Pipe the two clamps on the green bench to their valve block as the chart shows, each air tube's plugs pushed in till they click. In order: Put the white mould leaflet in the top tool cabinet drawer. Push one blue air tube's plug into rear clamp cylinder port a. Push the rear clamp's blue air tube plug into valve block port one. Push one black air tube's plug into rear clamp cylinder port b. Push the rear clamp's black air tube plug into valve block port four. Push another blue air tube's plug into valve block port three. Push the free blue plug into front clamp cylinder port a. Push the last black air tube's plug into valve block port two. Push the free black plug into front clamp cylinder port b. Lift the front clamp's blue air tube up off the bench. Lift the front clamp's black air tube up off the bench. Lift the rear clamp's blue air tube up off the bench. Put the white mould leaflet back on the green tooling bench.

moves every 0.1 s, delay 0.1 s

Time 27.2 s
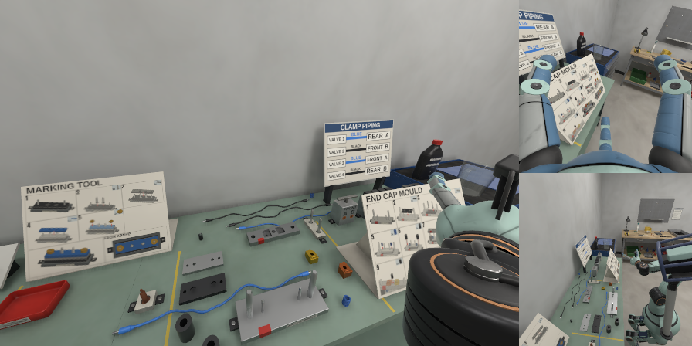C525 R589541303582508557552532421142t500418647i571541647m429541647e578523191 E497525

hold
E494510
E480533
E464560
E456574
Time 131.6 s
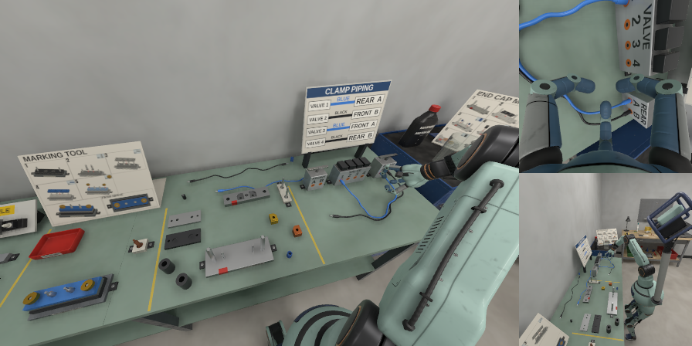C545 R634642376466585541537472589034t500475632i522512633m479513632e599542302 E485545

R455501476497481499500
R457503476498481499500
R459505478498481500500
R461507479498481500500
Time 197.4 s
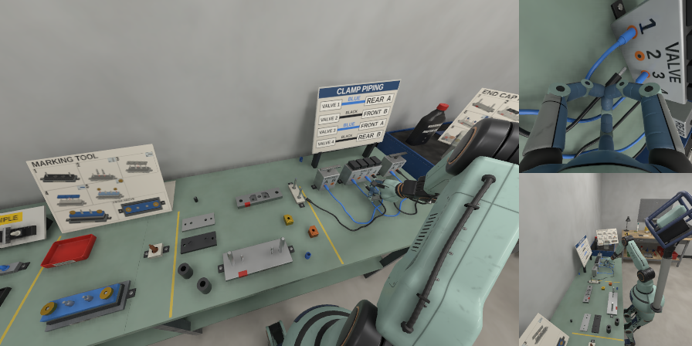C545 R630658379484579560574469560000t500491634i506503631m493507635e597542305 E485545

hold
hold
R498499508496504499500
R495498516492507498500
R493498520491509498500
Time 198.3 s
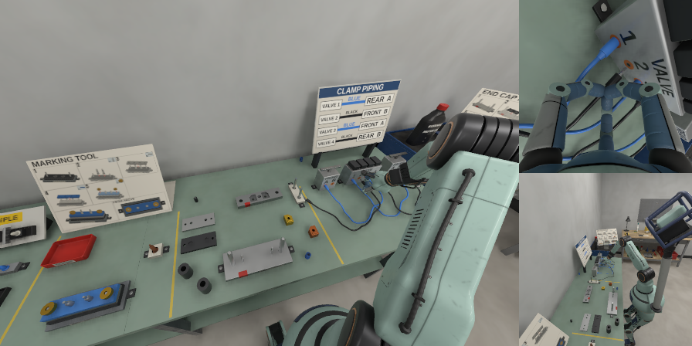C545 R628658388494587550580474554000t500491634i506503631m493506635e590542310 E485545

R500502505
R500502504
R500501505i493497495m511491490
Rt500510493i492496494m512491489
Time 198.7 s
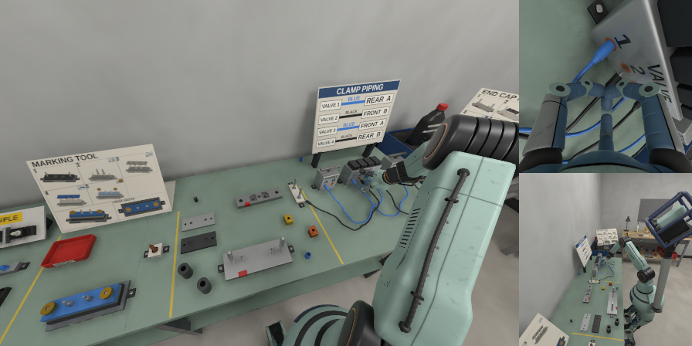C545 R628658389494587550580474554000t500491634i505502631m493506635e590543311 E485545

R499500504m513490488
Rt500509494i493497495m512491490
Rt500510493i492496494m513491489
R499500501500501500500m513490488
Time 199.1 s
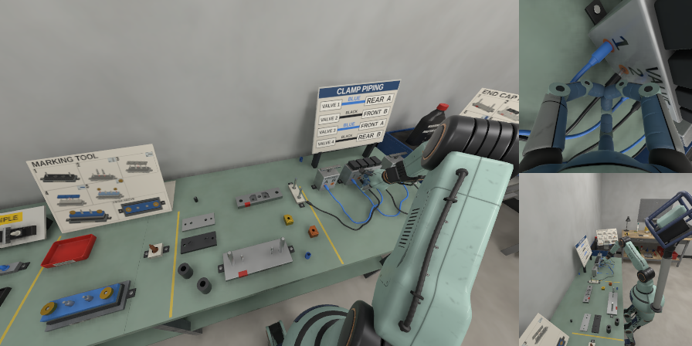C545 R628659390494587550580474554000t500491634i505502631m493506635e590544311 E485545

R499500499497503500500
R499500497495504499500
R499500499t500509494i493497495m512491490
R499500502499501499500t500508495i494497496m510492492
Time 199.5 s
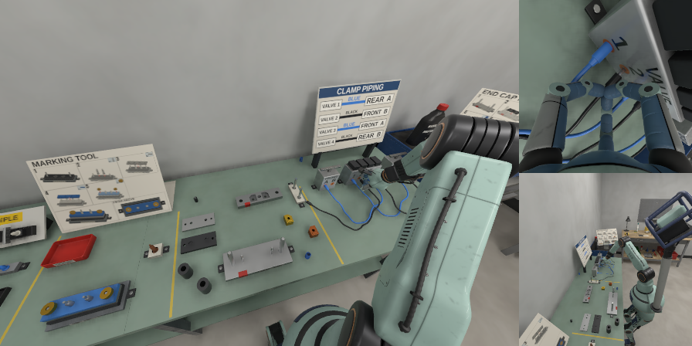C545 R627659389497589546582476552000t500491634i505502631m494506634e589543311 E485545

R499500504
R499500504t500509494i493497495m511491491
R499500504t500510493i492496494m512491489
Ri491496493m513490488
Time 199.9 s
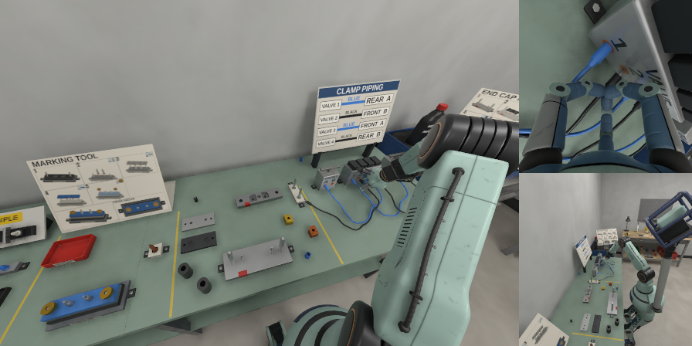C545 R627659390498589546582476552000t500491634i505502631m493506635e589543312 E485545

hold
hold
R498499504505500501500t500511492i490495492m515489487
R497499506511500501500
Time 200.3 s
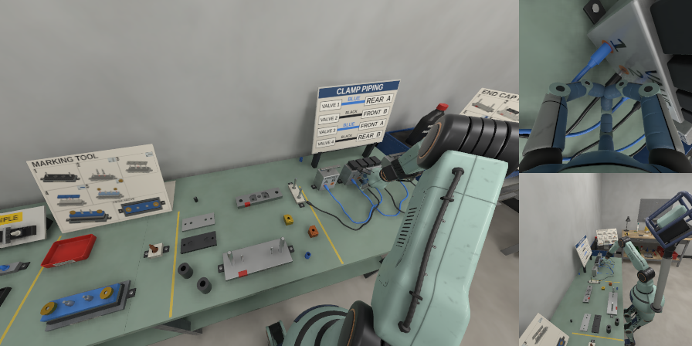C545 R627659390498589546582475551000t500491634i505502631m493506635e589543312 E485545

R496499508515499502500t500512491m515489486
R497500508517499502500
R497500511515500501500
R498500512512500500500
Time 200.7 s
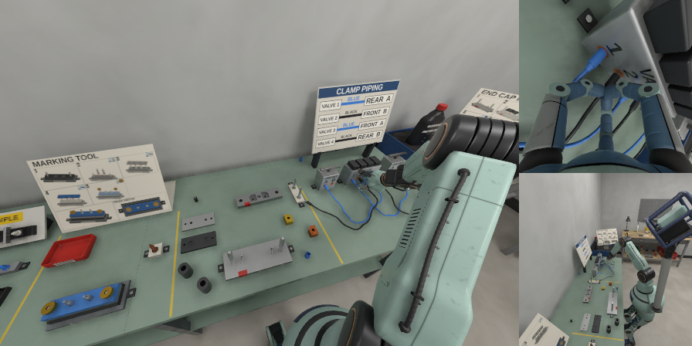C545 R626658392495577564583467545000t500491634i505502631m493506635e591544311 E485545

R497500515508500500500
R496501515
R496501515
R496501514
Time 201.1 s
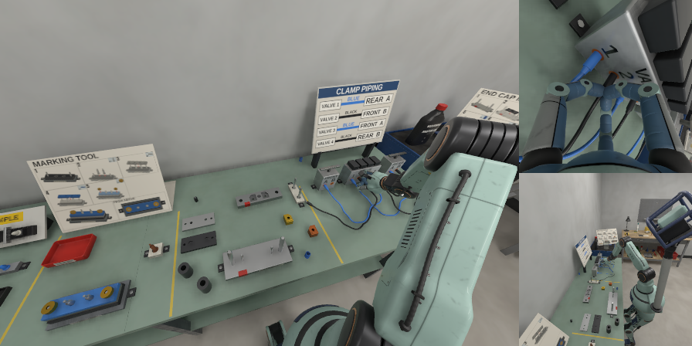C545 R626657394495571570583464542001t500490634i504502630m491505634e592544312 E485545

R497501509
R499501504
R500501502
R500501500
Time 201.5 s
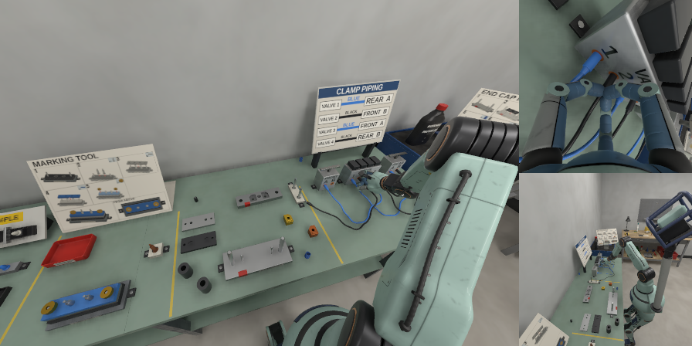C545 R626657393495571570583464542001t500490634i504502631m492506634e592544310 E485545

hold
R500501501
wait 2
Rt500510492i492496493m514490488
Rt500503495i499500497m505495493
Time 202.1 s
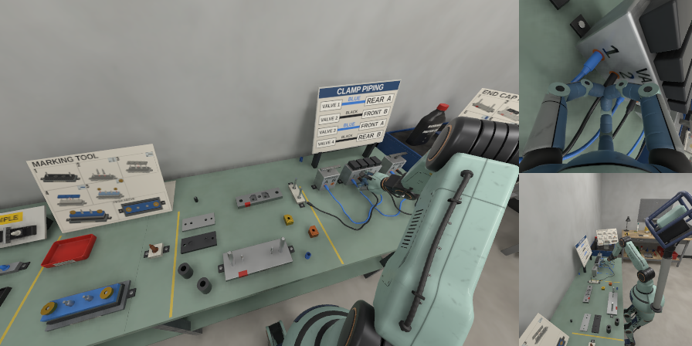C545 R626657393495571570583464542000t500491634i505502631m492506634e592544310 E485545

Rt500494499i508505501m496501497
Rt500491500i511507502m492503499
Rt500491500m490504500
Rt500492501m493503501
Rt500493500m495502500
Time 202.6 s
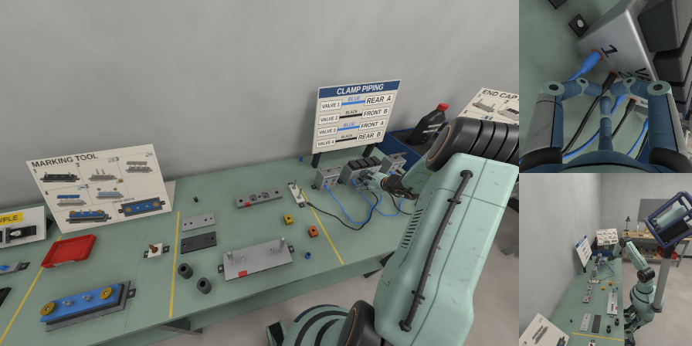C545 R627657393495571571583464542017t500484631i515509633m486508632e592544310 E485545

Rt500493501
Rm497501501
hold
Rt500494503
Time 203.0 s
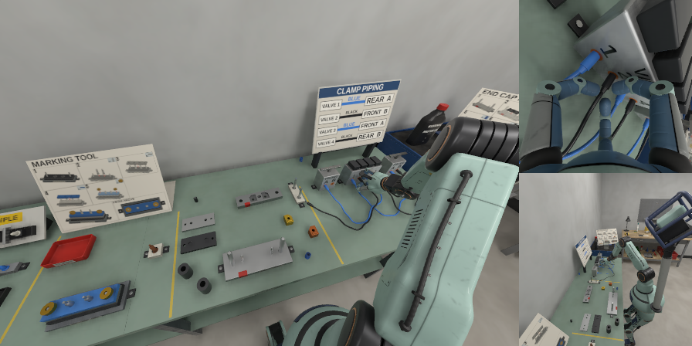C545 R627657393496571571583464542020t500482631i516509633m484509632e592544310 E485545

Rm498502502
hold
R500500495t500492503i502501500m495503502
R501497490t500491503m495503501
R502490484t500489503i503502500m493504501
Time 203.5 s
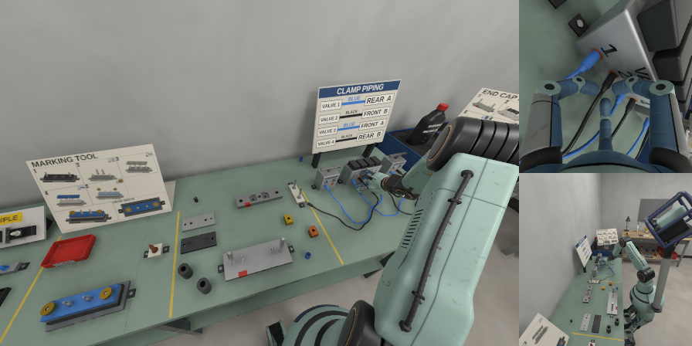C545 R627657392496571571583464542023t500480632i517510633m483510633e592544310 E485545

R503479478499499499500t500491502
R497474476497497499500t500493501i503502500m497502500
R484476479493495499500t500500499i502501500m501500499
R473482483489494499500t500498499i496498498m505497497
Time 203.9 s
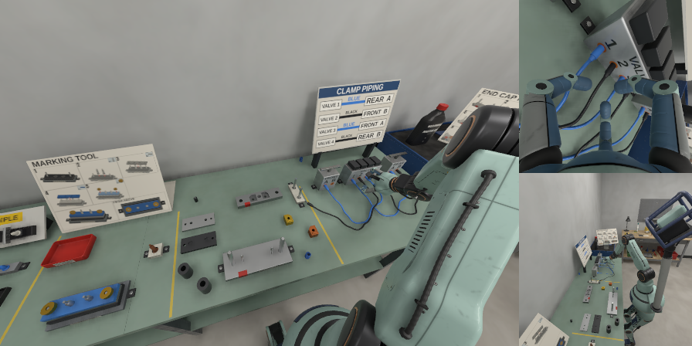C545 R624647383494574567581465547037t500470634i520512633m477513633e588534302 E485545

R463486485486492499500t500501498i501501499m501499499
R457489485486491498500t500504499i502501500
R455491485488491498500t500503498i501500499m499500499
R454495484492491499500t500504500i502501501m499501501
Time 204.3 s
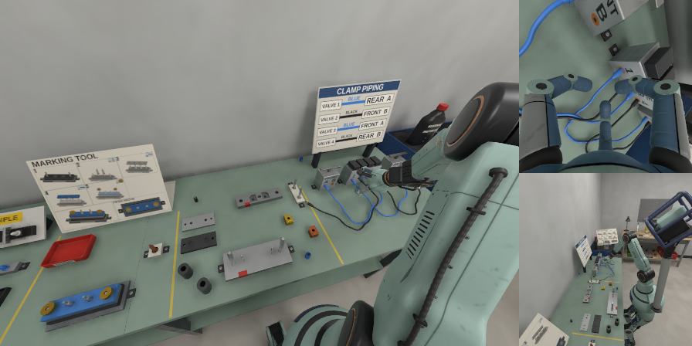C545 R610643376489584553575472560034t500472633i520512632m479512632e580527298 E485545

R452498483495490500500
R452502483498489501500
R452507483500489501500
R453512483501488501500
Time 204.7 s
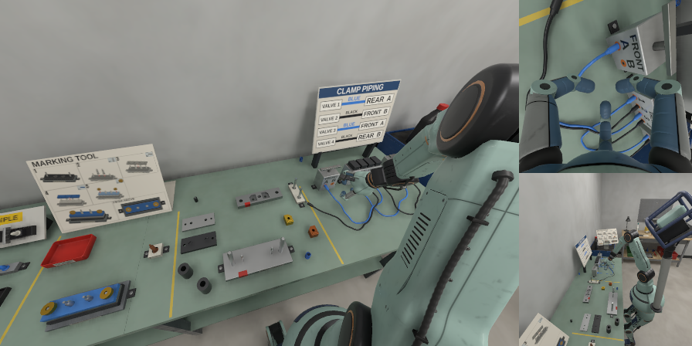C545 R587643368482587546563474573034t500475633i521512633m478513633e568520294 E485545

R454517483502487502500
R457520483503487503500
R459522484504487503500
R468518488503489502500
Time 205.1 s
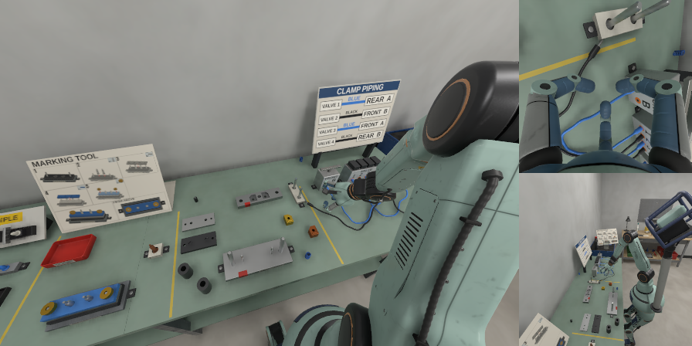C545 R567651361471584546549472582034t500475633i521512633m478513633e565521297 E485545

R484510495
R496504499
hold
hold
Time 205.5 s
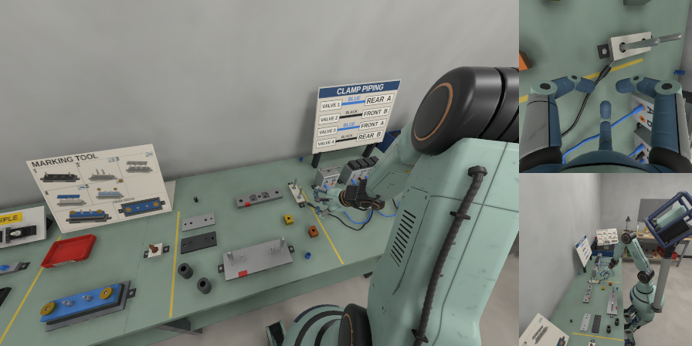C545 R563654359468583545546472584034t500475633i521512633m478513633e565523298 E485545

hold
R496508505500498501500i499499500m501499500
R492516510500497501500t500503499i496498498m504498498
R491520512500497501500t500505500i497498500m504498500
